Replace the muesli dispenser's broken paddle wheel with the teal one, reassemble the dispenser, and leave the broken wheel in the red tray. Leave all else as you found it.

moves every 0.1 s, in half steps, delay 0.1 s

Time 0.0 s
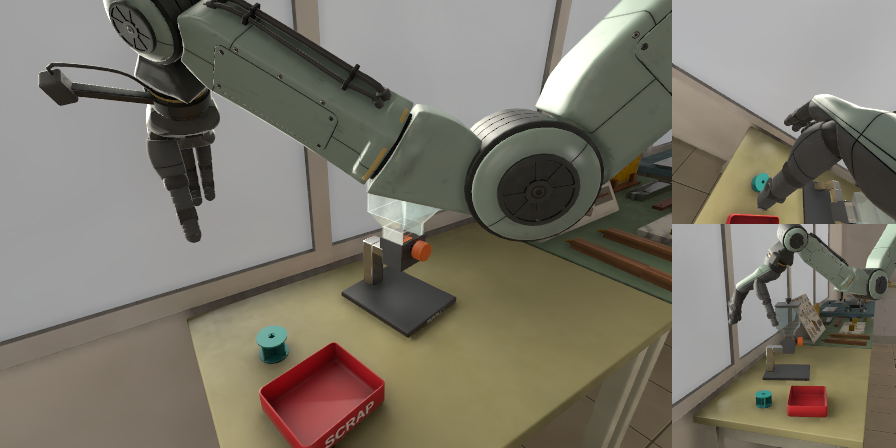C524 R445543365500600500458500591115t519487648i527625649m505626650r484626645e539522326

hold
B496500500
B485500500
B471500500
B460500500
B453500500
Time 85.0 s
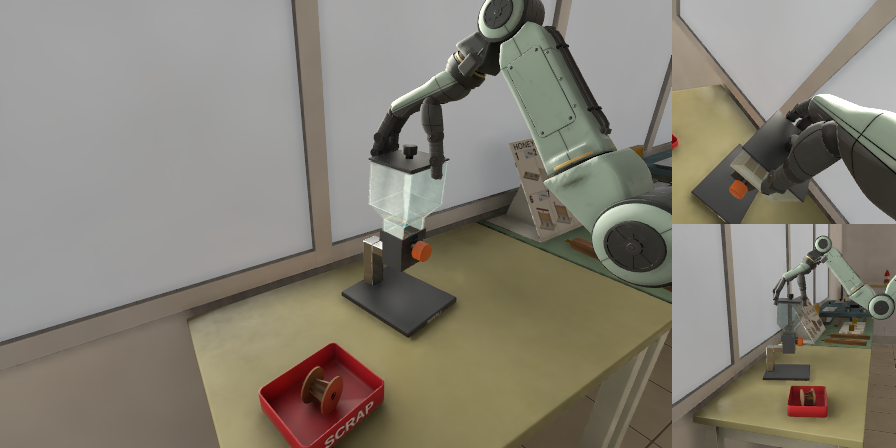C524 R531542412494600503422494563098t520503651i532624648m502615653r478611647e589547341

R496502506496500496500
R496506506496500496500
R494506506496500496500
R496506506496500496500
R498504504496500496500
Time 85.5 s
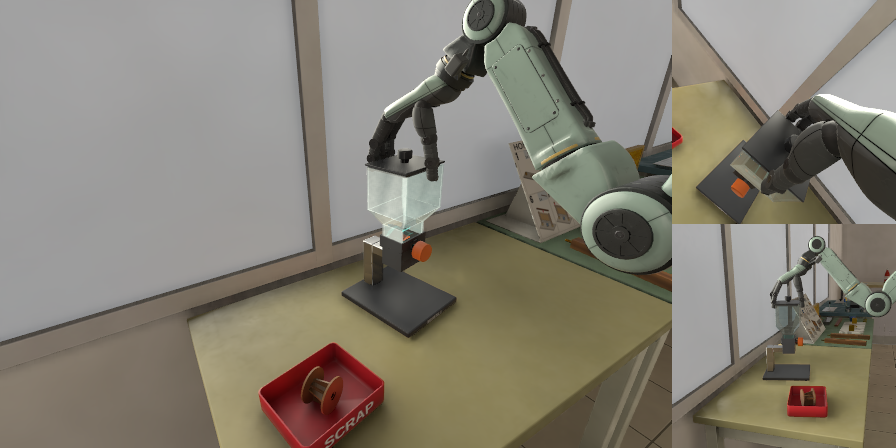C524 R530544414499600497422501563098t520503651i532624648m502615653r478611647e586544344

R498504502
hold
hold
R500504498t500513501i500494501m500495500r500496500
R500508500t500504500i500498500m500499500r500499500
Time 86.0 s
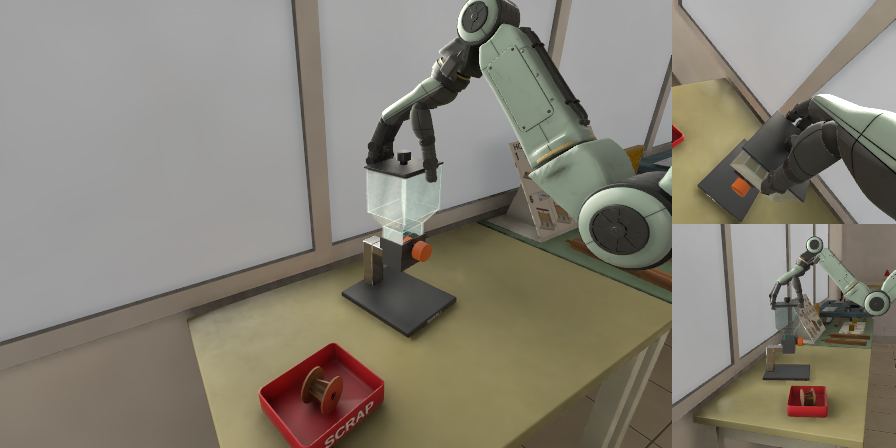C524 R529545414501600496422503563098t520503651i532624648m502616653r478611647e586543344

Rt500499500i500501500m500501500r500501500
R500506498498500498500
Ri500501501m500501500r500501500
Rt500501500i500500501m500502499r500502500
Rt501500500i500500501m500504499r500504500
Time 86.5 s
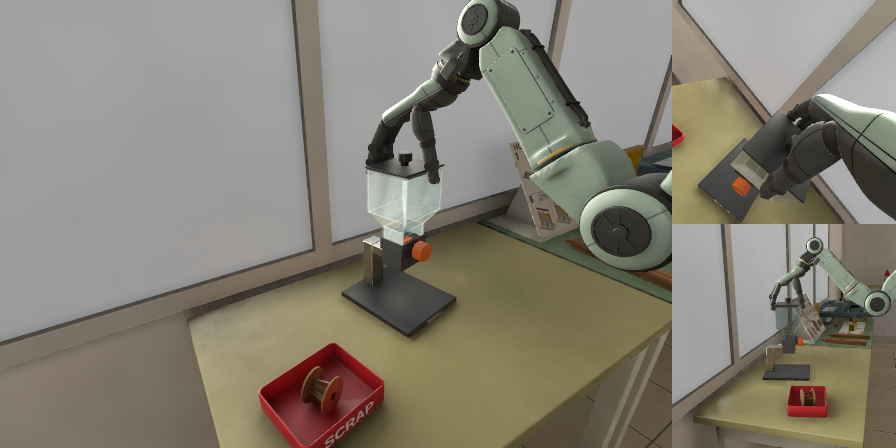C524 R529546414501600496422503563104t520499651i532627648m502617653r478612647e586544344

Rt501491497i499505498m501510496r502509500
Rt500481493i497508496m502512494r503517496
Rt500478490i496508495m502515492r504515495
Rt499485493i496510493m502511493r503512495
Rt500496497i498510493m501507497r502507496
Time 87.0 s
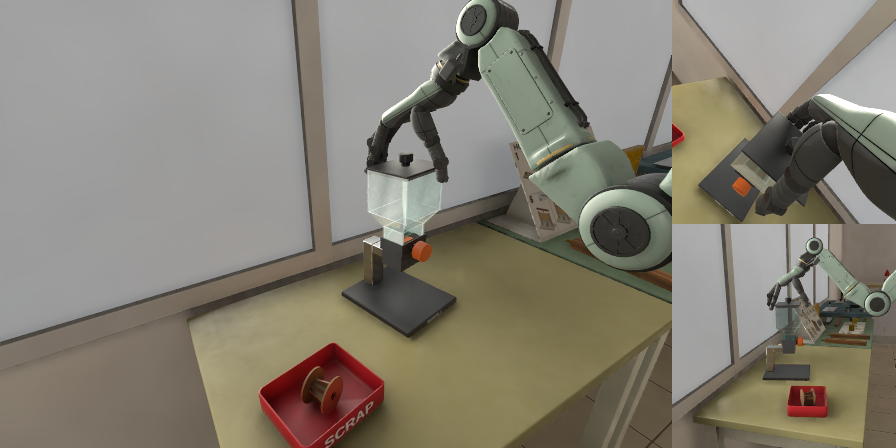C524 R529546414501600495422504563115t520479643i528633646m504633645r482630643e586544344

R500496500i500504496m501502499
R498480502502502502500i501497501m501499501r501502499
R494462500506504502500r501501500
R492456500506504500500i500496502
R494460500506504500500
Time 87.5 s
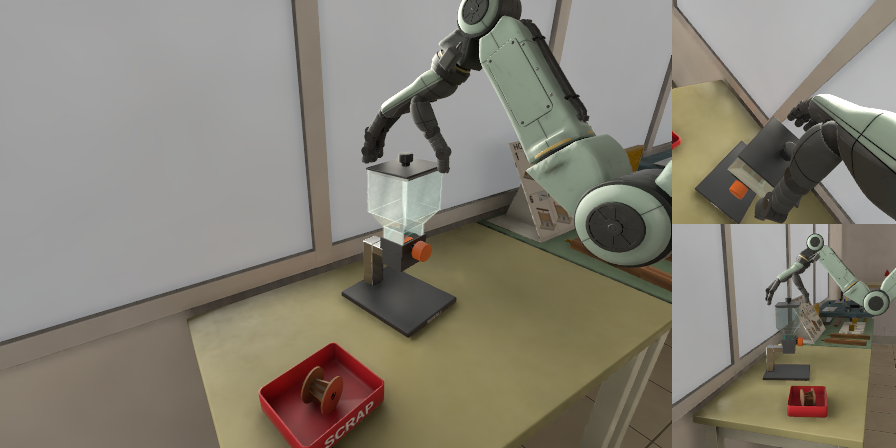C524 R528541414500600498423501564115t520478642i527636643m505636644r484636640e585543345

R496476500
hold
hold
hold
Rt500502502i500497502m500497502r500496502
Rt500505504i500493504m500494504r500493504
